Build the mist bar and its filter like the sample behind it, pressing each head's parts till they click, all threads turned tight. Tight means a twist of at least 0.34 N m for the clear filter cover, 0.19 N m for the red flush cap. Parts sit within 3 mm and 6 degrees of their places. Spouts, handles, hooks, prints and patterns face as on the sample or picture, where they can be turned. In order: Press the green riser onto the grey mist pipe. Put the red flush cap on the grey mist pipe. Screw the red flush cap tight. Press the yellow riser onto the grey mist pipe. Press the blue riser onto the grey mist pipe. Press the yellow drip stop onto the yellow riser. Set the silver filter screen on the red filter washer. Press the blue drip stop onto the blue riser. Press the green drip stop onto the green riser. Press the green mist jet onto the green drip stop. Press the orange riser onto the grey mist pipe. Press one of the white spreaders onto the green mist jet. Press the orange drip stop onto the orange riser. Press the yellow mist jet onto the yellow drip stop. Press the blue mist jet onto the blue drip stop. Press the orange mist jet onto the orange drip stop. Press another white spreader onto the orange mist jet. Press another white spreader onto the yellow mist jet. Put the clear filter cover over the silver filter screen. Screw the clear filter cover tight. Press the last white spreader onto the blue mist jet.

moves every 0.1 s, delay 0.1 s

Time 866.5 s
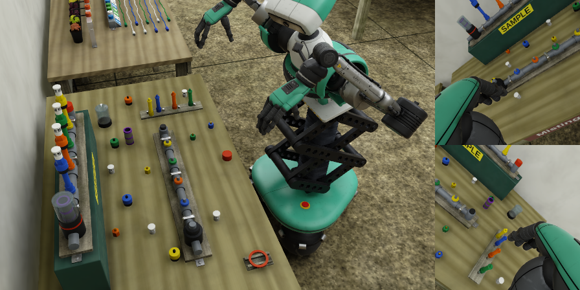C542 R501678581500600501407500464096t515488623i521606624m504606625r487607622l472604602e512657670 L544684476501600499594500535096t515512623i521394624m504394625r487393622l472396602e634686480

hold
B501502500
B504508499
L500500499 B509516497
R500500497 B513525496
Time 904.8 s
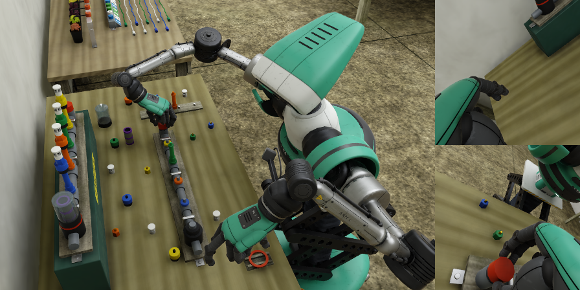C542 R453732536505600503599496486030t515522624i524568625m506566625r491540566l479539559e494679579 L510684371501600499597500524096t515512623i524395624m506394625r490460566l479461559e599686365

R499499501499552500500t502516497i499495498m500494497r499500498l500500498e525511537
R499500501499553500500t503526493i498490497m500489495r500500497l501500497
R499499501499553500500t503528491i498487496m499487494
R500499501500552500500i498486496m499486494r500500497l501501497
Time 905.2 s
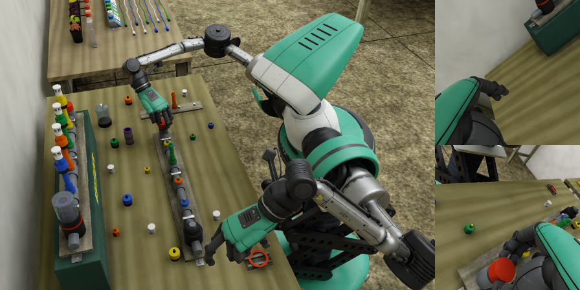C542 R453733536505600499564496423027t515524624i524567625m506565625r490540564l479539558e504683593 L510684371501600499597500524096t515512623i524395624m506394625r490460566l479461559e599686365

R500499501500552501500t502526492r500500497
R500499501500552501500l500500498
R500499501499552501500r500500497l500500498
R500499501499552501500
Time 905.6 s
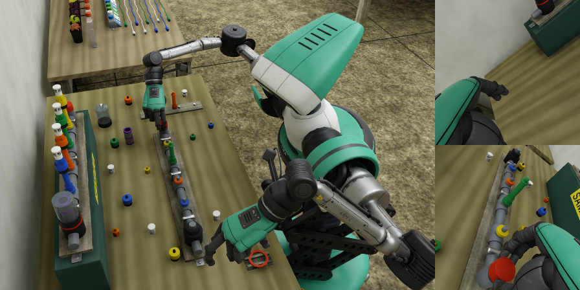C542 R453733536503600497495498400026t515525624i523567625m505565625r490540561l479540555e519690606 L510684371501600499597500524096t515512623i524395624m506394625r490460566l479461559e599686365

R500499501500552500500m500486495r500501497l500501498
R500499501500552500500
R500499501500552500500
R500499501500552501500t501526491r499501498l500501498
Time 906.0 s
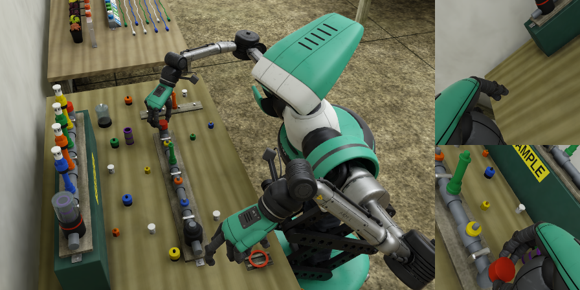C542 R453733536500600497429498430026t515525624i523567625m506565625r491541558l479540553e531698611 L510684371501600499597500524096t515512623i524395624m506394625r490460566l479461559e599686365

R500499500500553501500
R499499500500553501500
R499499500500552500500e464473481 Le500501500
R499499500500552500500r500502499
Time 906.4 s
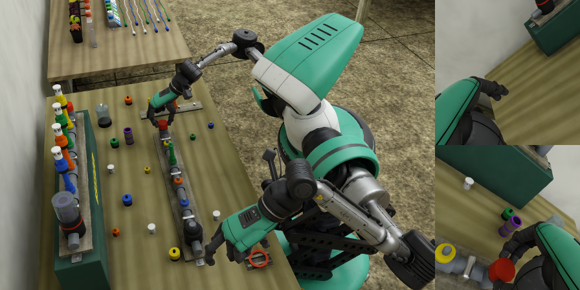C542 R453733536497600498400497498026t515524624i523566625m506565625r490542556l478541551e526695610 L510684371501600499597500524096t515512623i524395624m506394625r490460566l479461559e599686365

R500499500501553500500e457465467
R500499500501553500500e459464461
R500499500501552500500
R500499499501552499500e467479459
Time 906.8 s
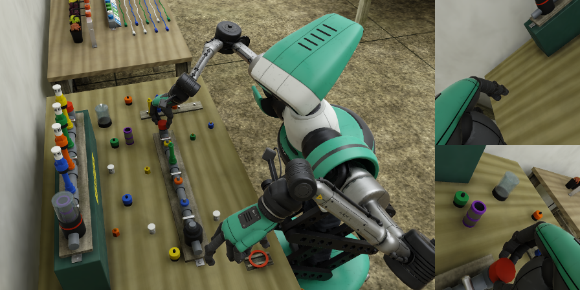C542 R453733537496600501425496566026t514524624i523566625m506565625r490543556l478542551e509681598 L510684371501600499597500524096t515512623i524395624m506394625r490460566l479461559e599686365

R500499499500552499500e474476458
R500499499500552499500e481474460
R500498499500549500500e486480466
R500498499500532500500
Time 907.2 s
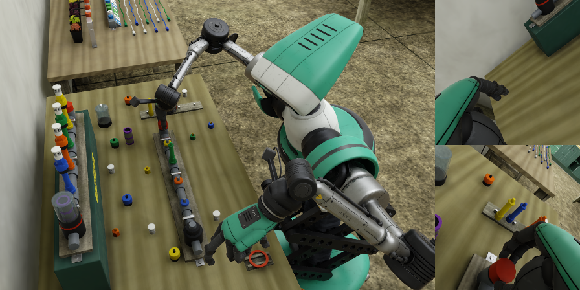C542 R453733537497600504489496599026t513524624i523566625m506565625r490543556l478542551e498672581 L510684371501600499597500524096t515512623i524395624m506394625r490460566l479461559e599686365

R500498499500513499500
hold
hold
Rt503520495i499491498m500489496
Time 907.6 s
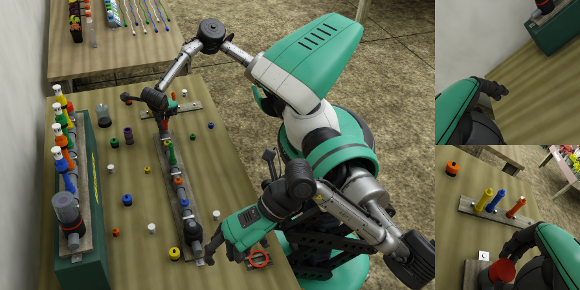C542 R453733537499600505518495598026t513525624i523566625m506565626r490543556l478542551e496670576 L510684371501600499597500524096t515512623i524395624m506394625r490460566l479461559e599686365

Rt501507499i500497500m500496499
R500498500500499500500t500499500i500501500m500501500
R500498500500495500500t500499500
R500498500500478500500t500498499i499502499m500501499
R500498500499460500500t500498500i500502500m500502500e515499522
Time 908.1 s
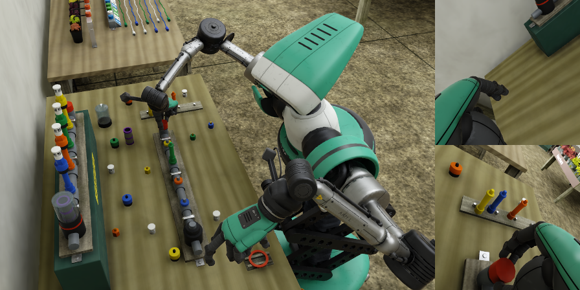C542 R453732537499600505511495599030t513523624i524568625m506567626r490543556l478542551e496670577 L510684371501600499597500524096t515512623i524395624m506394625r490460566l479461559e599686365

R500499501500451500500t500495500i500506500m500507499r500499501l500499501
R500500501500449500500t501496500i500506500m500509499r500499502
R500500500500448500500t502497500m501507499r500498506l500499504
R500500500500448500500i500502500m501503500r500499504l501499504e530537544
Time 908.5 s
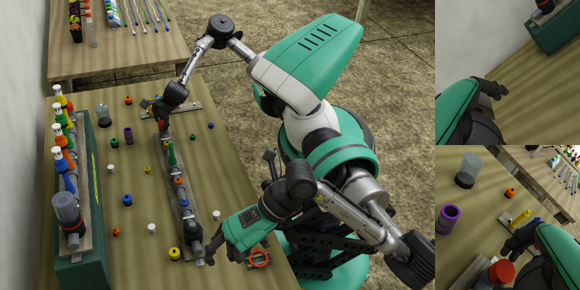C542 R453732537496600502445496583041t513518624i524574625m506575625r490542557l478541552e504672588 L510684371501600499597500524096t515512623i524395624m506394625r490460566l479461559e599686365

R500500501500448500500m501500500r500498507l501499506
R500500502500449500500m500499500r500499505
R500500501500449500500r500499505l500499504
R500500501500448500500r500500502l500500502
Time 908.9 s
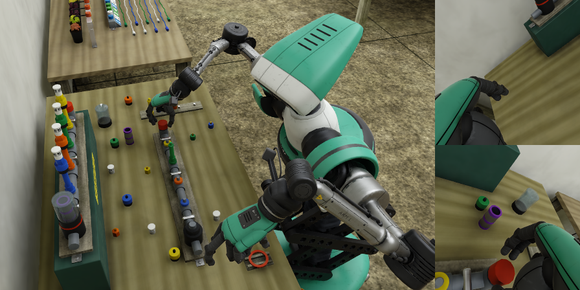C542 R453732536496600499403496523043t515518624i524575625m506576625r490540564l479539558e518687605 L510684371501600499597500524096t515512623i524395624m506394625r490460566l479461559e599686365

R500501501500448499500r500500501
R500500501499448499500
R500500501498448499500
R500500500498448500500
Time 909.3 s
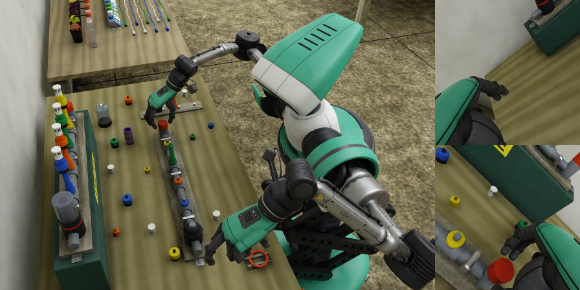C542 R453732536498600498413497450043t515518624i524575625m506576625r490540566l478539559e530698611 L510684371501600499597500524096t515512623i524395624m506394625r490460566l479461559e599686365

R500500500499449500500
R500500499499448499500
R499499499499448499500
R499499499499448499500e464477478
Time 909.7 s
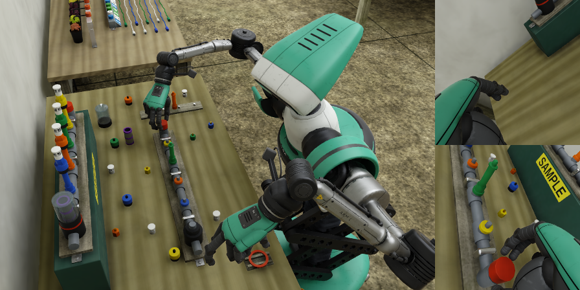C542 R453732536502600497479497402043t515518624i524575625m506576625r490540566l478539559e523693608 L510684371501600499597500524096t515512623i524395624m506394625r490460566l479461559e599686365

R500499499500448500500
R501499499500448500500e461480469
R501501499500448500500
R501500499500448500500e464487464
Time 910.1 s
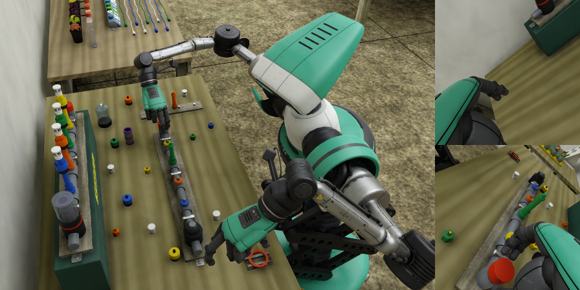C542 R453732536504600498551496414043t515518624i524575625m506576625r490540566l478539559e507685597 L510684371501600499597500524096t515512623i524395624m506394625r490460566l479461559e599686365

R501500499500448500500
R501500500500448500500e471489463
R501501500501448500500
R500500500501451500500e483486470
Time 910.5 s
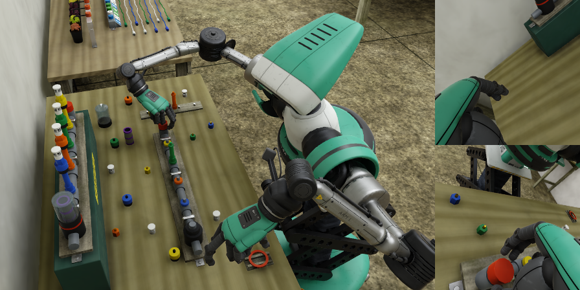C542 R454732536505600500593495463043t515518624i524575625m506576625r490540566l478539559e498682586 L510684371501600499597500524096t515512623i524395624m506394625r490460566l479461559e599686365

R500500501501468500500
hold
hold
hold
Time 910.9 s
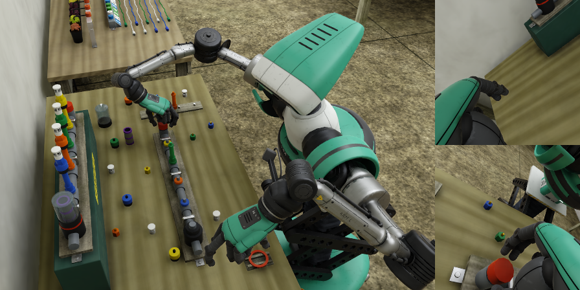C542 R454732536505600502600495500043t515518624i524575625m506576625r490540566l478539559e493679577 L510684371501600499597500524096t515512623i524395624m506394625r490460566l479461559e599686365

Rt500502500i500498500m500498500
Rt500505500i500496500m500495500
R500500500500501500500i500496500
R500501500500502500500i500496500m500496500
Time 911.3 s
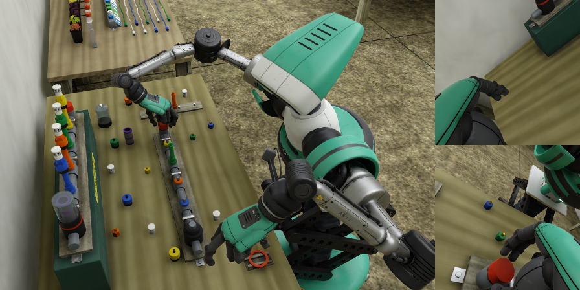C542 R453732536505600503600495499037t515520624i524572625m506573625r490540566l478539559e493679577 L510684371501600499597500524096t515512623i524395624m506394625r490460566l479461559e599686365

Rt500503500i500496500m500496500
R501500500500505500500t500499500i500496500m500496500
R501500500500522500500t500498500i500496500m500496500e506500511
R500500501500540500500i500496500m500496500 Le502498501
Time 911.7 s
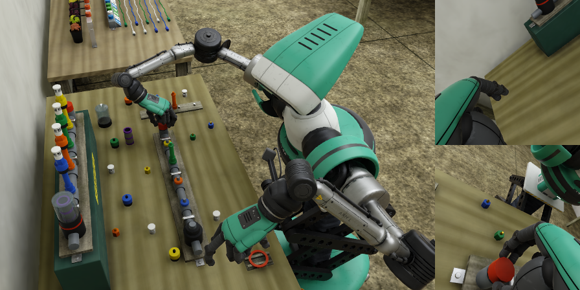C542 R454733536505600502600495492031t515521624i524568625m506568625r490540566l478539559e493679578 L510684371501600499597500524096t515512623i524395624m506394625r490460566l479461559e599686365

R499500501500549501500i500496500m500496500e519504529
R500501501500552500500i499500500m501500500
R499499500500552500500t501510499i499496499m500496498r500500499l500500499
R499499501500552500500t502521495i498491497m499491496r500500497l501500497
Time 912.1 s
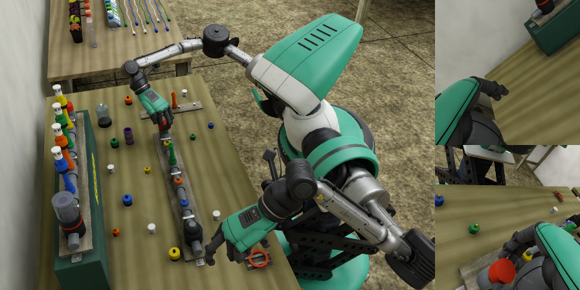C542 R454733536505600500571496429031t515520624i524566625m507566625r490540566l478539559e501681589 L510684371501600499597500524096t515512623i524395624m506394625r490460566l479461559e600685365

R499499501500552501500t503528492i498486495m499487494
R499499501499552501500m499487495r500500497
R499499501499552501500i498485496m500486495r500500497l501500498
R499499502500552501500t502525492l500500498
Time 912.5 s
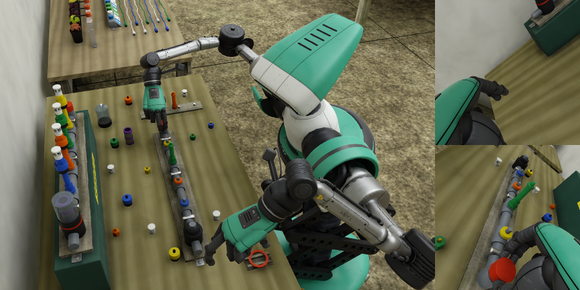C542 R453733536503600497495497400026t516524624i523566625m506565625r490540562l479539556e519690606 L510684371501600499597500524096t515512623i524395624m506394625r490460566l479461559e600685365

R500499501500552501500r500500497l500500498
R500499501500552501500t501525492i498484495r500500497l500500498
R500499502500552501500
R500499501500552500500i498485495r500501497l500501498
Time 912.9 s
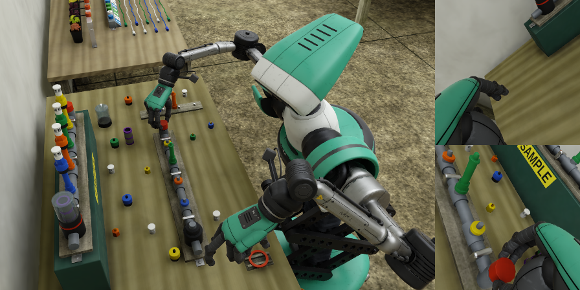C542 R453733536500600496435497424026t516524624i524565626m506565625r490540559l479539554e529697611 L510684371501600499597500524096t515512623i524395624m506394625r490460566l479461559e600685365

R500499501500552500500
R500499501500552500500
R500499501500552500500r499501499l500501499
R500499500501552500500e464473480
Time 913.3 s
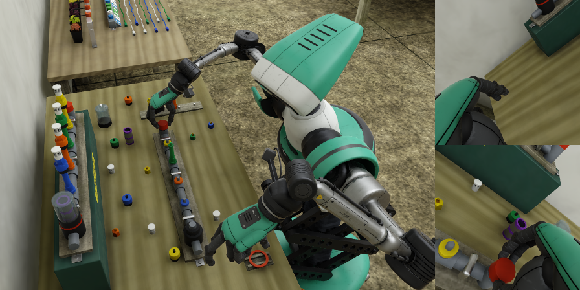C542 R453733536497600497401497488026t515524624i524565625m507565625r490541557l478540552e529697611 L510684371501600499597500524096t515512623i524395624m506394625r490460566l479461559e600685365

R500499500501552500500
R500499500500552501500t501526492r500502499l500501499e458466467
R500499500500553501500e460465462
R500499500501553500500
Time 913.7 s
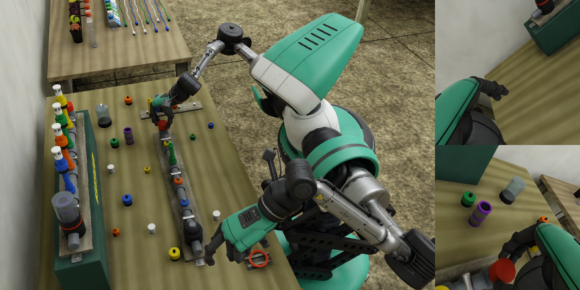C542 R453733537495600500419496559026t514524624i524565625m507565625r490542556l478542551e513685602 L510684371501600499597500524096t515512623i524395624m506394625r490460566l479461559e600686365

R500499499500552499500e468476458
R501499499500552499500e475477460
R501499499500552500500e482474461
R501499499500549500500t505526492e486482467
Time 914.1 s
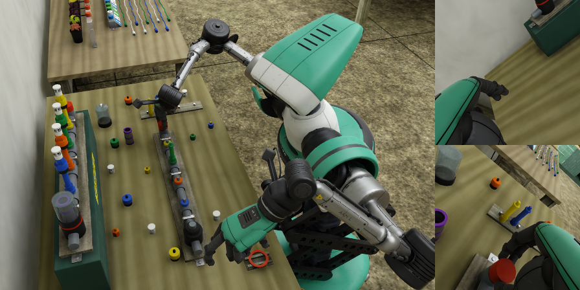C542 R453733537497600504481495598026t513524624i524564625m507565625r490543556l478542551e500675585 L510684371501600499597500524096t515512623i524395624m506394625r490460566l479461559e600685365

R501498499500531500500
R501498499499512499500
hold
hold
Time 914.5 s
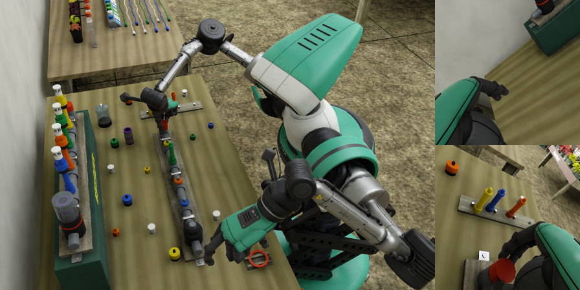C542 R453733537499600505518495598026t514524624i524565625m507565625r490543556l478542551e496670576 L509684371501600499597500524096t515512623i524395624m506394625r490460566l479461559e600686365

R500498499t503520495i498489497m499490496
R500498499500499500500t501507499i499496499m500496499
Rt500499500i500501500m500501500
R500498499500495500500t500499500
R500498499500478500500t500498500i500501500m500502500
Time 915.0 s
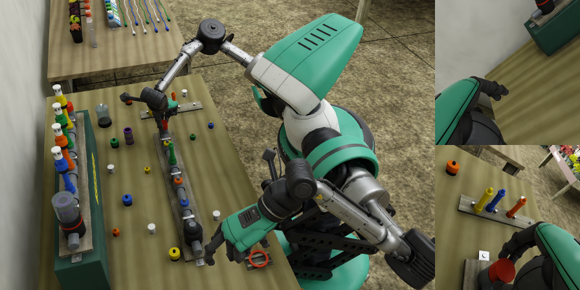C542 R453733537499600505518495598028t514523624i524566626m506566626r490543556l478542551e496670576 L510684371501600499597500524096t515512623i524395624m506394625r490460566l479461559e600685365

R500498500500460500500t500498500i500501500e515498522
R500499501500450500500t500495500i500506499m500506499r500499501l500499501
R500499501500448500500i499509499m500508499r500499502
R500500501500448500500t501497500i500507500r500498506l501498505
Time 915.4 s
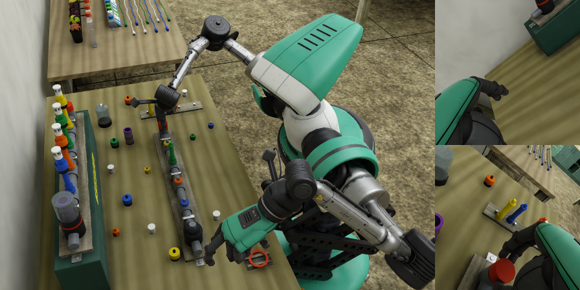C542 R453733537497600504470496595034t514521624i524569626m506569626r490543556l478542551e501670584 L510684371501600499597500524096t515512623i524395624m506394625r490460566l479461559e600685365

R500501500500448500500m500503500r500499504l501499503e530537544
R500500501500449500500t501500500r500497505l501498506
R500500502500449500500i500499500m500499500r500498504
R500500501500448500500l500499504
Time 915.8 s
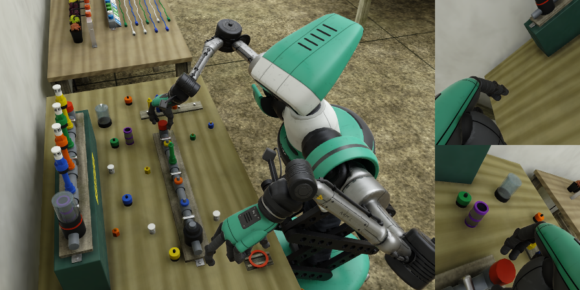C542 R453733537496600500409496541043t515518624i524576626m506576625r490540562l478539556e518687605 L510684371501600499597500524096t515512623i524395624m506394625r490460566l479461559e600686365

R500500501500448500500r500500502
R500500501499448499500r500501501
R500500501499449499500r500501501
R500500501499449499500r500501501l501500501
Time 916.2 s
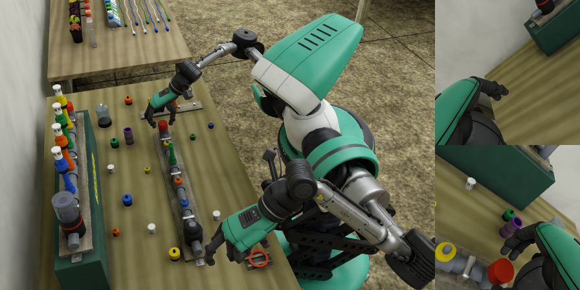C542 R453732536497600498403497476042t515518624i524575626m506575625r490539565l478539559e529697611 L510684371501600499597500524096t515512623i524395624m506394625r490460566l479461559e600686365

R500500500499448500500
R500500499498448499500r500500501
R500499499499448499500
R500499499499448499500
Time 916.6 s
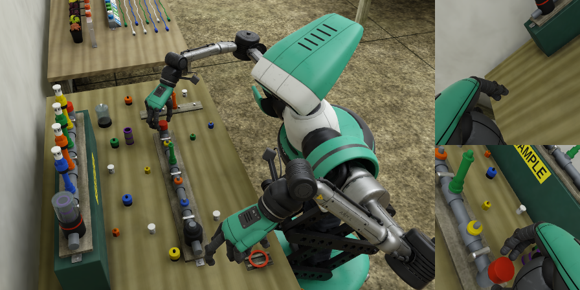C542 R453733536500600497444497417042t515518624i524575626m506575625r490540566l479539560e529697611 L510684371501600499597500524096t515512623i524395624m506394625r490460566l479461559e600686365

R500499499499448499500e464478480
R500500499499448500500
R500499499499448500500e460480470
R501501499500448500500
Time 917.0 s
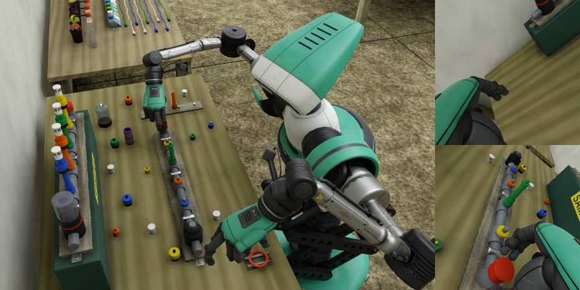C542 R453732536503600497516496401042t515518624i524575626m506575625r490540566l479539560e515689603 L510683371500600499597500524096t515512623i524395624m506394625r490460566l479461559e600686365

R500500499500448500500e462485464
R501501499501447500500
R500499500501448500500e472490463
R501499500501448500500e478488465
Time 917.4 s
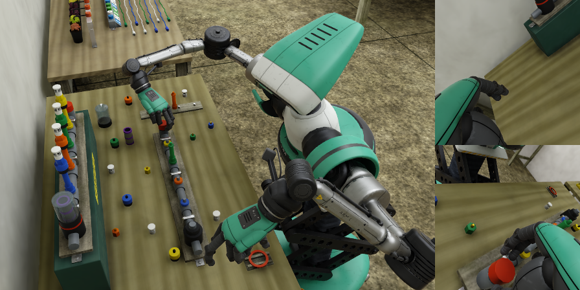C542 R453733536505600499579495439042t515518624i524575626m506575625r490540566l479539560e500683589 L510684371501600499597499524096t515512623i524395624m506394625r490460566l479461559e600686365

R501499500501451500500e484487470
R501499500501469500500
R500500501501488500500
hold
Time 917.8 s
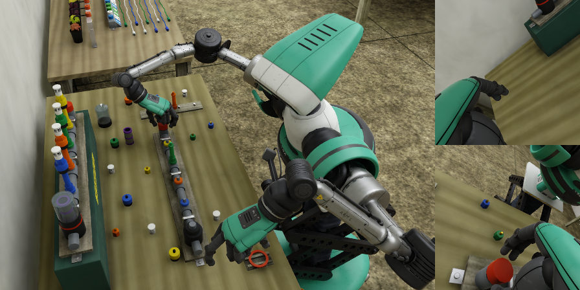C542 R454732536505600502600495497042t515518624i524575626m506575625r490540566l479539560e493679578 L510684371501600499597500524096t515512623i524395624m506394625r490460566l479461559e600685365

hold
Rt500502500i500497500m500497500
R500500500500501500500t500504500i500494500m500495500
Rt500504500m500495500
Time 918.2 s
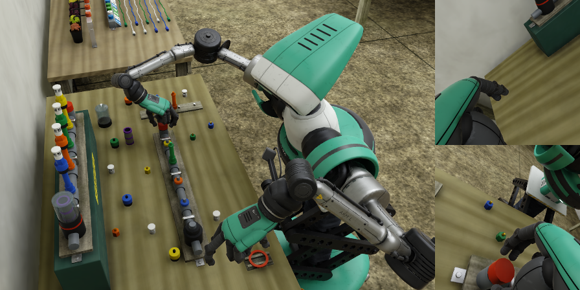C542 R454733537505600503600495499042t515518624i524575626m506575625r490540566l479539560e493679577 L510684371501600499597500524096t515512623i524395624m506394625r490460566l479461559e600685365

R500501500500502500500t500504500i500494500m500495500
Rt500504500i500494500m500495500
R500501500500505501500t500500501i500494500m500495500
R500500500500521501500t500498500i500499500m500495500e507500512
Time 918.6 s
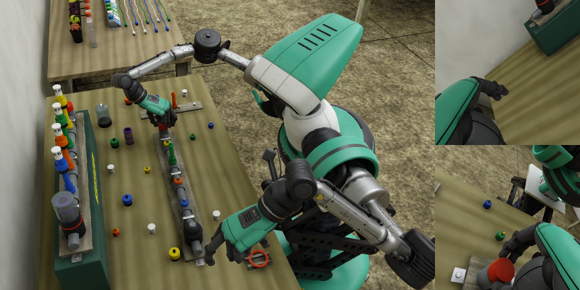C542 R453733536505600503600495497031t515522624i524568626m506568625r490540566l479539560e493680578 L510684371501600499597500524096t515512623i524395624m506394625r490460566l479461559e600685365

R500500501500540500500m500498500
R499500501500550500500t501512497i499493498m500496498r500500499l500500499e520503530 Le499500500
R499501501500552500500t502523495i498487497m499491496r500500497l500500497
R499500500499552500500t503530491i497484495m499486494l501500497
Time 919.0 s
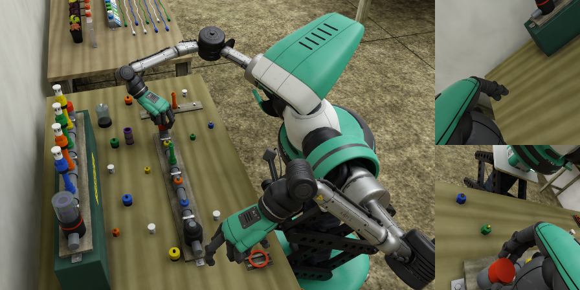C542 R454733536505600501588496452030t515521624i524566626m506566626r490540566l479539560e498681585 L510684371501600499597500524096t515512623i524395624m506394625r490460566l479461559e600686365

R499499501499552500500r500500497
R500499501500552501500i497483494m500486494r500500497l501501497
R499499501500552501500t502528491
R499499501500552501500r500500497
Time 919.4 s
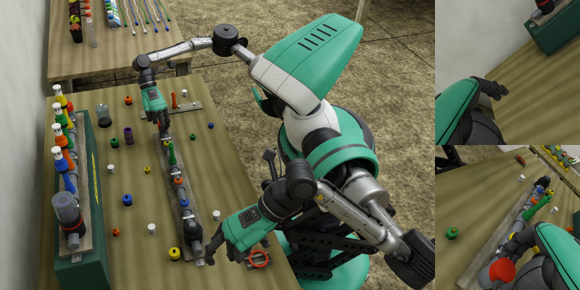C542 R453733536504600498531497405027t515524624i524565626m506566625r490540562l479539557e511686600 L510684371501600499597500524096t515512623i524395624m506394625r490460566l479461559e600686365

R499500502500552501500r500500497l500500498
R500500502500552501500
R500499502500552501500r500501497l500500498
R499500502500551501500
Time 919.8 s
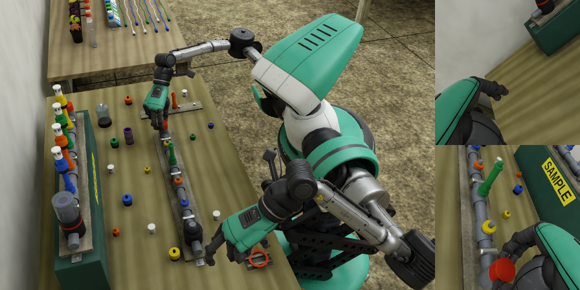C542 R453733536501600496458497409027t515524624i524565626m507566625r490540559l479540554e527695610 L510684371501600499597500524096t515512623i524395624m506394625r490460566l479461559e600686365

R499500502500551501500
R500499501500552500500i498484495m499486495r499501499l500501499
R500499501500553500500
R500499501500553500500
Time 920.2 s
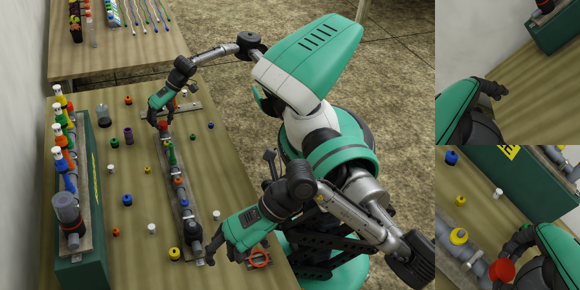C542 R453733536498600497408497461027t515524624i524565626m507566625r490541557l479540552e531698612 L510684371501600499597500524096t515512623i524395624m506394625r490460566l479461559e600686365

R500499500500552501500r500502499l500501499e465470481 Le499500500
R500499500501552501500
R500499501501552500500
R500499500500552500500e459468461
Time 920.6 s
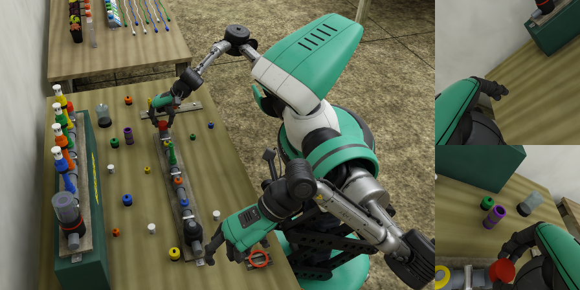C542 R453733537496600500406496534027t515523624i525564626m507565625r490542556l478541551e518688605 L510684371501600499597500524096t515512623i524395624m506394625r490460566l479461559e600686365

R500499500500552500500e464470459
R501499500500552500500
R501499499500552499500e474481460
R501499499500552499500e481478462
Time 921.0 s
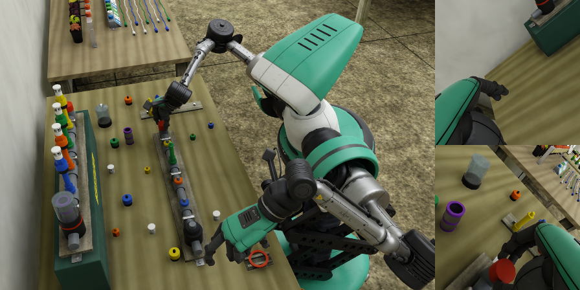C542 R453733537496600503455496589026t514523624i525564626m507565626r490543556l478542551e502676589 L510684371501600499597500524096t515512623i524395624m506394625r490460566l479461559e600686365

R501499499500549500500e486483468
R501499499500531500500
R501499499500512500500
hold
